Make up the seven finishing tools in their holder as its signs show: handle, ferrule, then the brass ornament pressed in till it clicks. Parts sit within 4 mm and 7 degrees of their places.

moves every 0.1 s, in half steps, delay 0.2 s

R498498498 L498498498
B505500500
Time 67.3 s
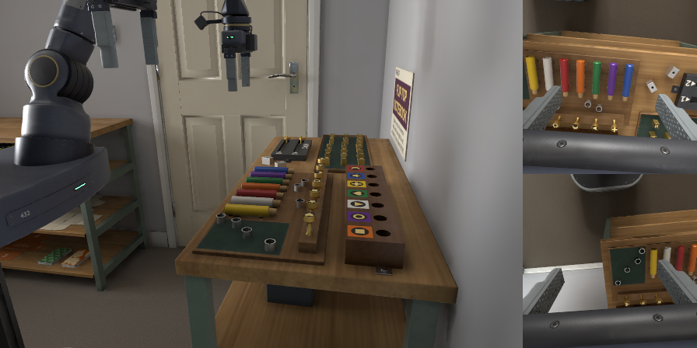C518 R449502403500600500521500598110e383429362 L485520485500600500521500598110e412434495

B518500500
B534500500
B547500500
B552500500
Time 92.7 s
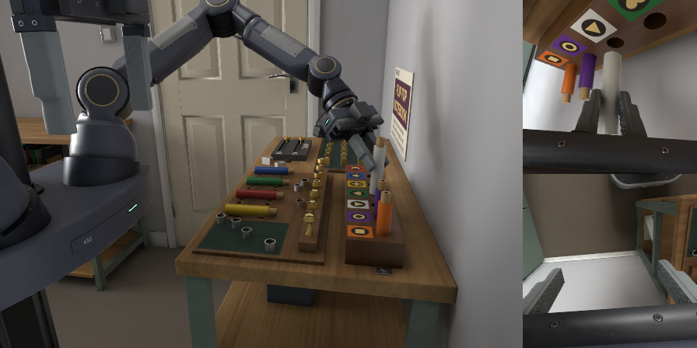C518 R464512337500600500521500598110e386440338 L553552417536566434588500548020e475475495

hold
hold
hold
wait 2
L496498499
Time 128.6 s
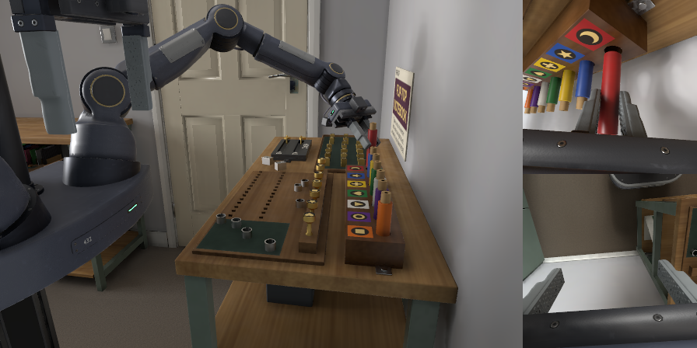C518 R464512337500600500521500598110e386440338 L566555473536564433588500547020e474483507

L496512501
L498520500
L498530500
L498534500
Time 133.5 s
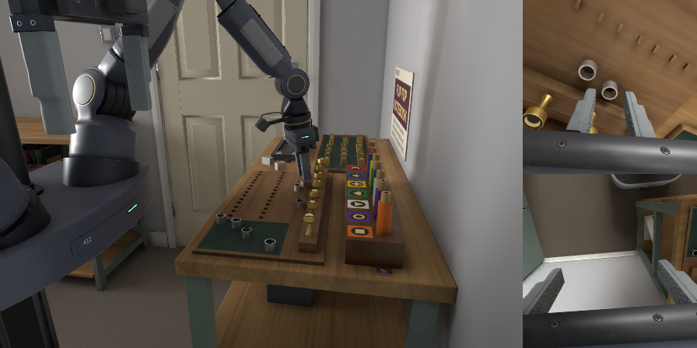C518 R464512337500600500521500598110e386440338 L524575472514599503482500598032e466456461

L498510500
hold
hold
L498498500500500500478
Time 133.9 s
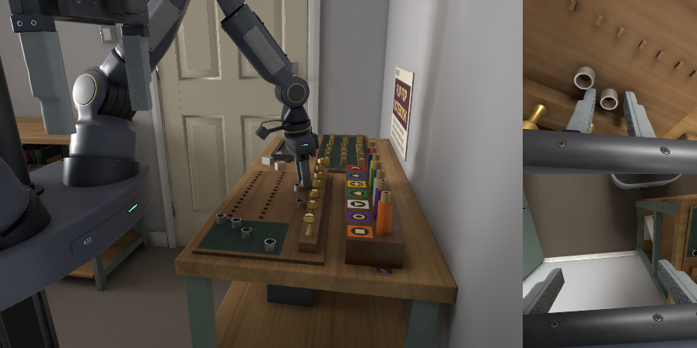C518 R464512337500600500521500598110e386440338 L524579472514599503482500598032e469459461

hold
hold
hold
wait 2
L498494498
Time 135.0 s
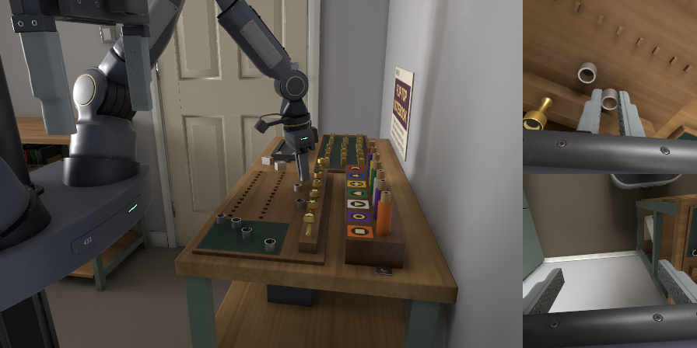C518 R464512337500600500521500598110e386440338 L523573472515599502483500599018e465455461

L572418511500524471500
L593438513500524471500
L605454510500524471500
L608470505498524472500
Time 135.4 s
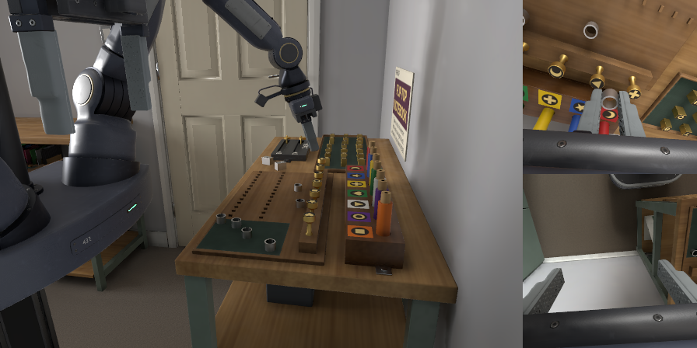C518 R464512337500600500521500598110e387440338 L532554473532595499499502600018e454447467

L609478501498524474500
L587488497500516480500
L564494494499508488500
L531496493
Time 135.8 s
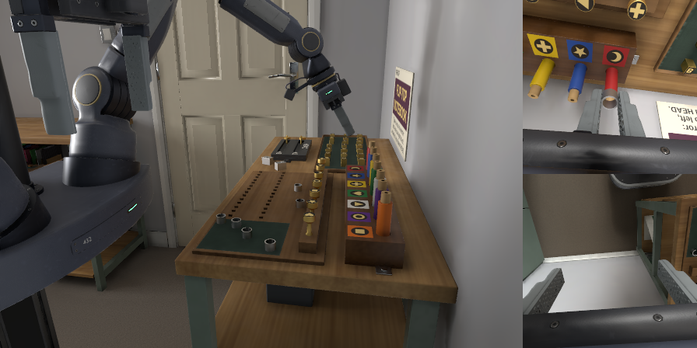C518 R464512337500600500521500598110e387440338 L555547475549587491517501598018e461453475

L507498496
hold
L498500500
L498502500
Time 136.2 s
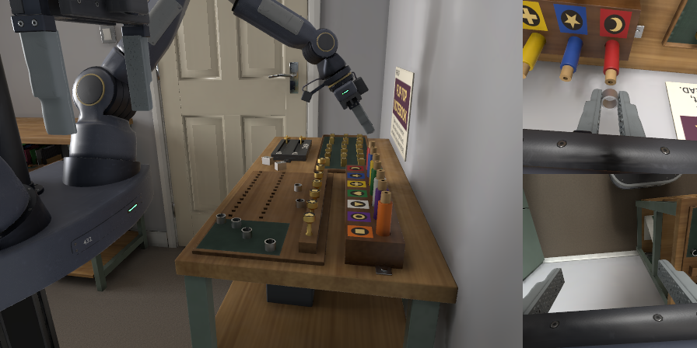C518 R464512337500600500521500598110e386440338 L564546474553584489521500598018e465457476

L498516500
L498528500
L498524500
L500512500
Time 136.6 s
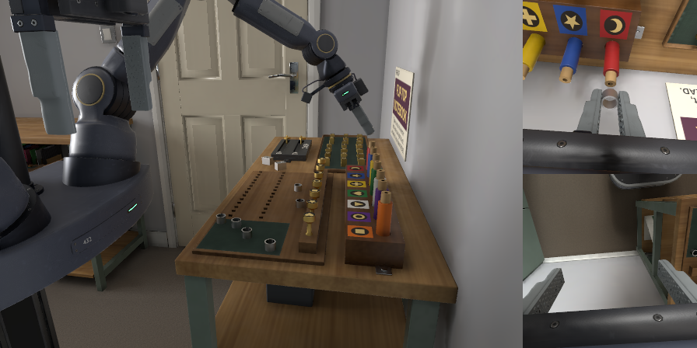C518 R464512337500600500521500598110e386440338 L564548474553584489521500598018e466457476

L502504500
L506500499
L506500499
L506500499501500504500
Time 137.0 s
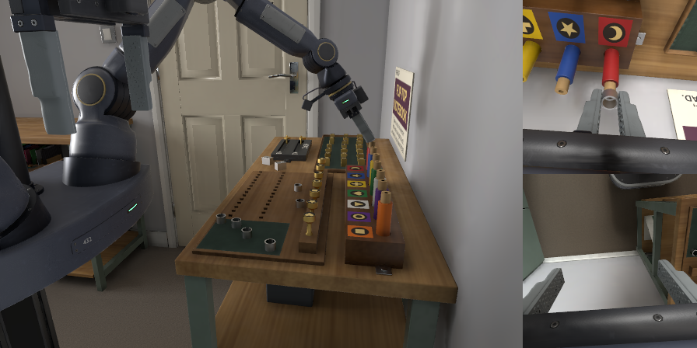C518 R464512337500600500521500598110e386440338 L564551474553584489521500598018e468459476

L502502500503502516500
L500502498506502529500
L496502501508500535500
L496502501510498537500
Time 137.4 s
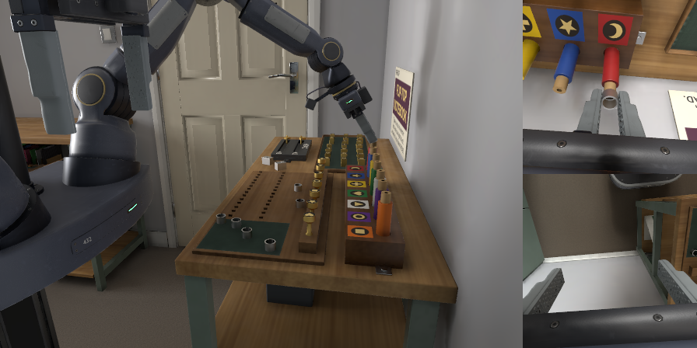C518 R464512337500600500521500598110e386440338 L566552474551586489521500598018e470461474

L496504501510500537500
L496508499508500535500
L494510501505500523500
L496510501
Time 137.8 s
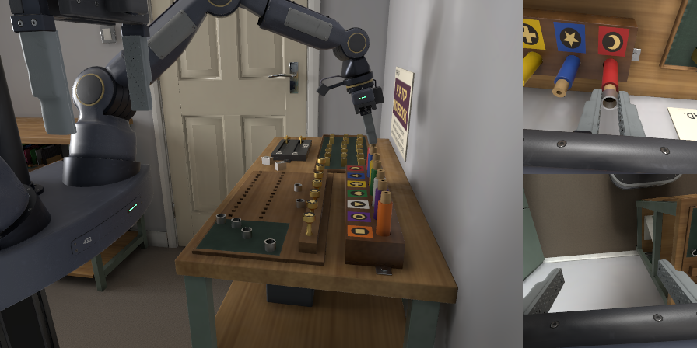C518 R464512337500600500521500598110e386440338 L566553473523597495521500598018e478469468

L496508501
L498508500
hold
L498502500
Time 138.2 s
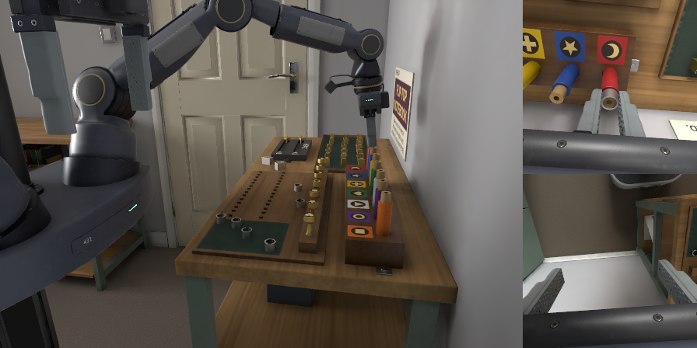C518 R464512337500600500521500598110e386440338 L565555474513599498521500598018e482475467

hold
hold
L498498500
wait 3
L498498500500500500514
hold
hold
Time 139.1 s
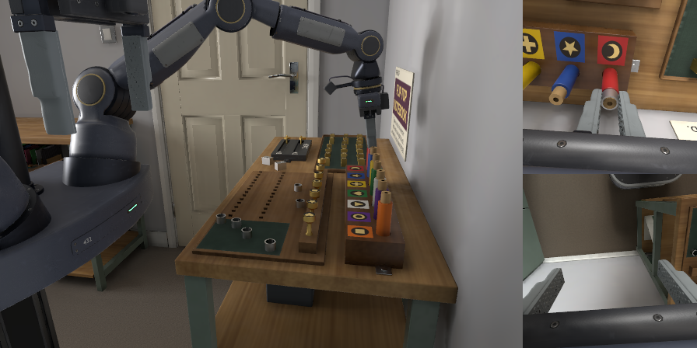C518 R464512337500600500521500598110e386440338 L565556474513599497521500598018e482476467

hold
hold
hold
L490494502
L472480504
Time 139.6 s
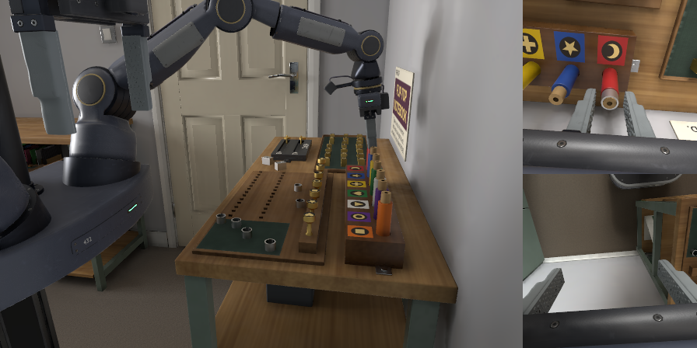C518 R464512337500600500521500598110e386440338 L565556474513599497521500598032e482476467

L449472501
L423482492
L404500484
L399516479
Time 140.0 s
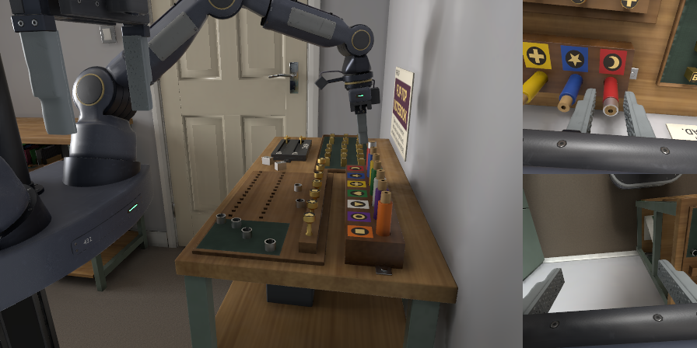C518 R464512337500600500521500598110e386440338 L558552474513599497521500598032e478469467

L399528477
L398538475
L407546475
L413558476
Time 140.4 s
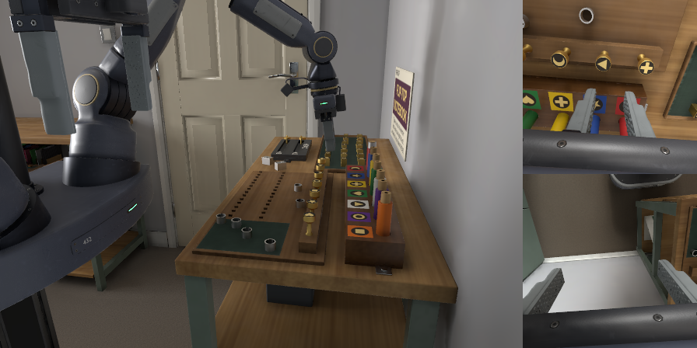C518 R464512337500600500521500598110e387440338 L537556469514599497521500598032e465455467

L428562481
L452560488
L478544494
L492524500
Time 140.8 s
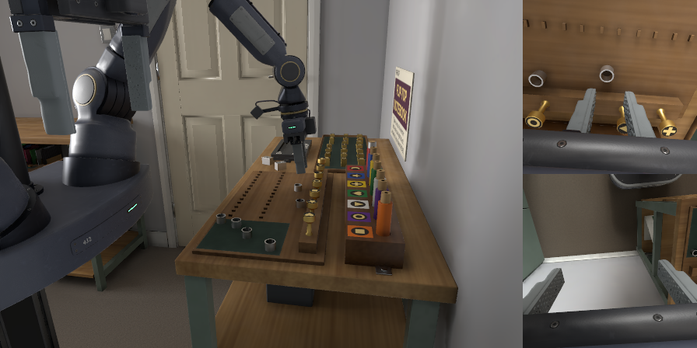C518 R464512337500600500521500598110e387440338 L520569464514599498521499598032e460452466

hold
hold
L500510498
L500522498498500498500
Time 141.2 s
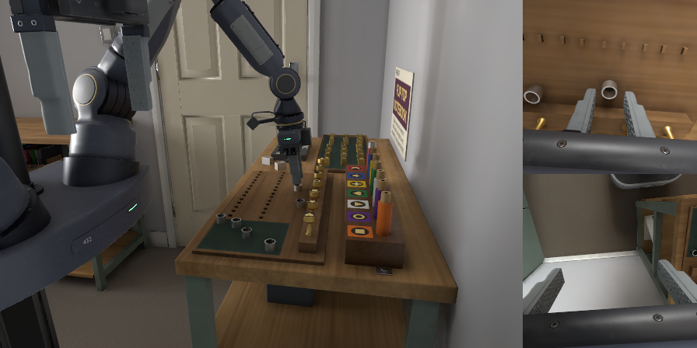C518 R464512337500600500521500598110e387440338 L519574464513599498521500598032e463453466

L498526500
L498520502
L500510500
L498502500
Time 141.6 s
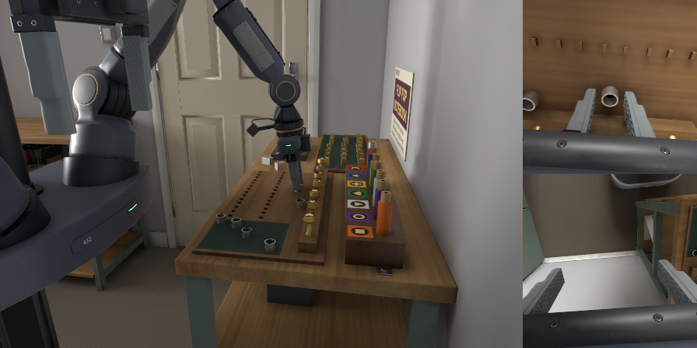C518 R464512337500600500521500598110e387440338 L519578464514599497521500598032e465455466

hold
L498498500500500500478
hold
hold
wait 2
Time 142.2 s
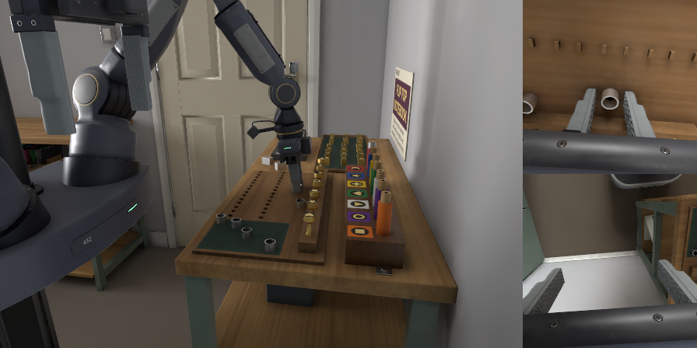C518 R464512337500600500521500598110e387440338 L519579464514599497521500598032e466456466

hold
L498494500
L500472500
L506448501499500496500
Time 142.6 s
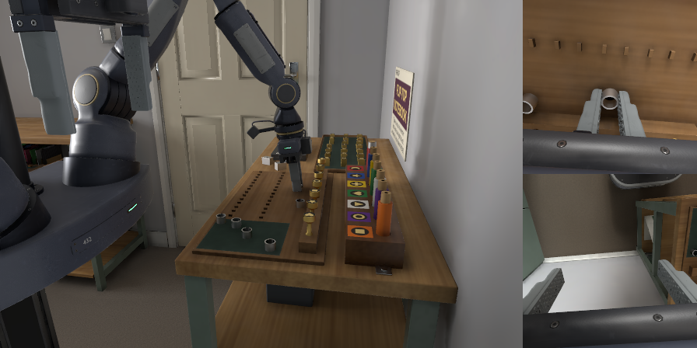C518 R464512337500600500521500598110e387440338 L519579464514599497521500598018e466456466

L522424499497500486500
L540414497495498479500
L560418495494498475500
L577426496494500473500e482490504
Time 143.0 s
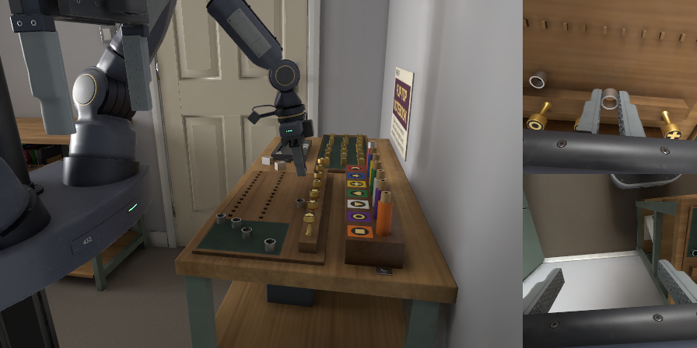C518 R464512337500600500521500598110e387440338 L522567464520598495521501598018e460451467

L589438493494502473500e500500502
L594448492496500472500e513508505
L596460489494500473500e526516505
L594468488494500475500e531522501
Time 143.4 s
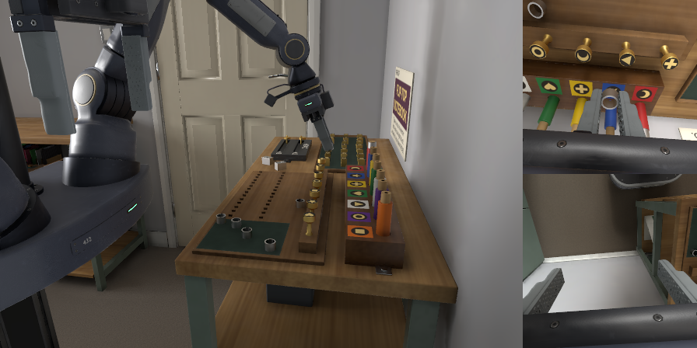C518 R464512337500600500521500598110e387440338 L540552462539592491521500598018e456448469

L581478488496500480500
L559490491497500488500
L532496495
hold
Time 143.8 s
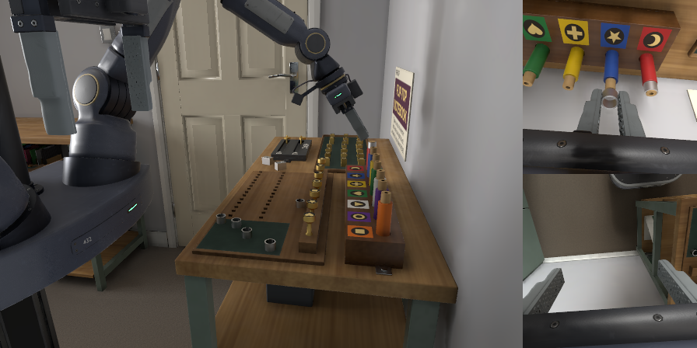C518 R464512337500600500521500598110e387440338 L557547460551585489521500598018e462453470

hold
hold
hold
hold
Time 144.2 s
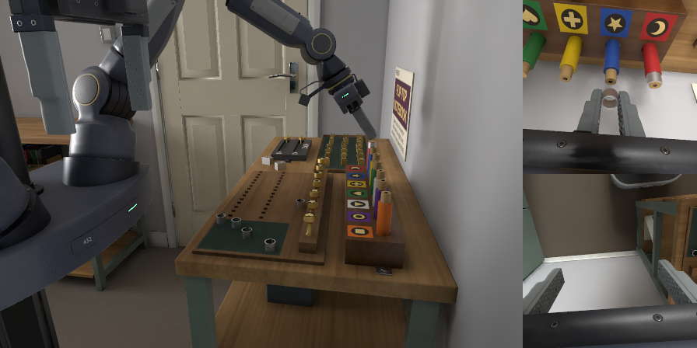C518 R464512337500600500521500598110e386440338 L561546460553584488521500598018e464454469

L498514500
L496528501
L498526500
L500512500
L503502497
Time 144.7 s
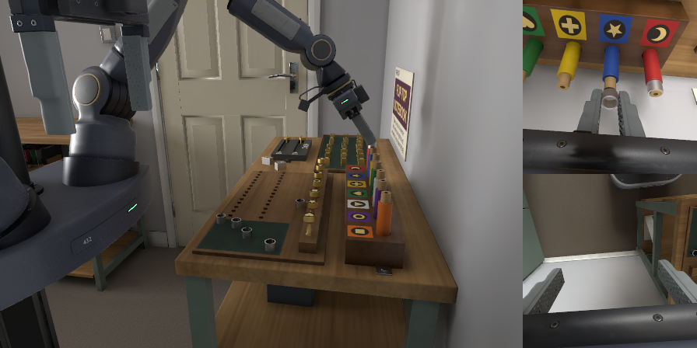C518 R464512337500600500521500598110e386440338 L561550460553584488521500598018e465455469

L506500499
L506500499
L504502499501500504500
L502502500503500516500
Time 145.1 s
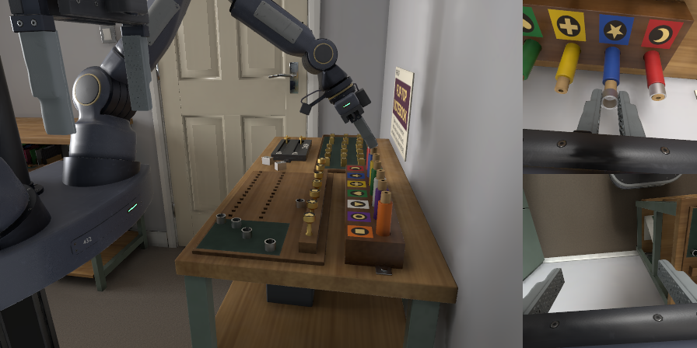C518 R464512337500600500521500598110e386440338 L562551459553584488521500598018e467457469

L500502500506500529500
L498502500508500535500
L496504499508500539500
L494506501508500539500
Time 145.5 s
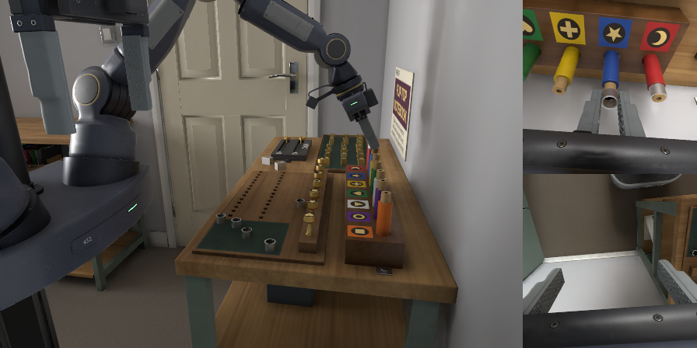C518 R464512337500600500521500598110e386440338 L563552459540591491521500598018e470459466

L494506501508500535500
L496508501505500521500
L498510500
L498510500
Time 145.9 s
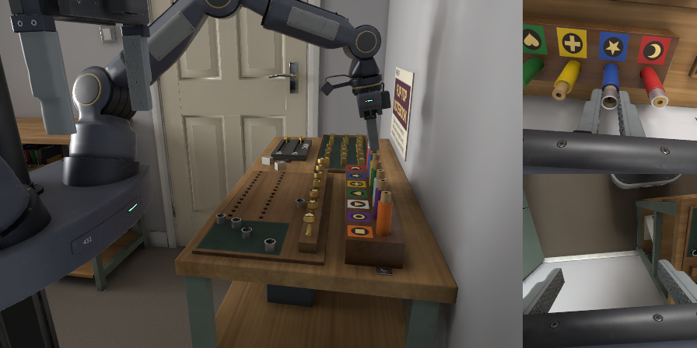C518 R464512337500600500521500598110e386440338 L562554459515599496521500598018e478469461

L498508500
hold
hold
L498500500500500500514
